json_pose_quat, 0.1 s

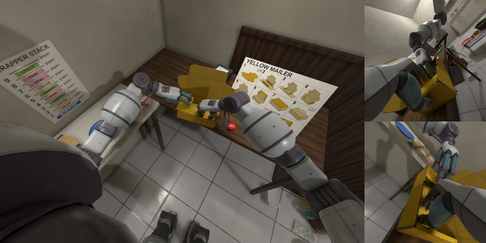R 629 57 825, 24 -1 -97, 17 98 3, 24, tips 22 36 153, 30 80 154, 6 81 154. L 631 207 873, 35 -44 -83, -1 88 -47, 55, tips 21 -20 153, 29 -95 155, 6 -95 155. Base. Camera 110 23 1522, 51 18 -84, 34 -94 0
{"right": {"position": [0.629, 0.057, 0.825], "rotation": [0.122, 0.088, 0.989, 0.006], "gripper": 0.024, "thumb": [0.022, 0.036, 0.153], "index": [0.030, 0.080, 0.154], "middle": [0.006, 0.081, 0.154]}, "left": {"position": [0.631, 0.207, 0.873], "rotation": [0.172, -0.045, 0.955, -0.236], "gripper": 0.055, "thumb": [0.021, -0.020, 0.153], "index": [0.029, -0.095, 0.155], "middle": [0.006, -0.095, 0.155]}, "base": [0.000, 0.000, 0.000]}

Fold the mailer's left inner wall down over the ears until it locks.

{"right": {"position": [0.630, 0.054, 0.812], "rotation": [0.121, 0.088, 0.989, -0.003], "gripper": 0.028, "thumb": [0.022, 0.036, 0.154], "index": [0.031, 0.087, 0.156]}, "left": {"position": [0.633, 0.202, 0.870], "rotation": [0.171, -0.052, 0.963, -0.202], "gripper": 0.053, "thumb": [0.021, -0.021, 0.153]}}
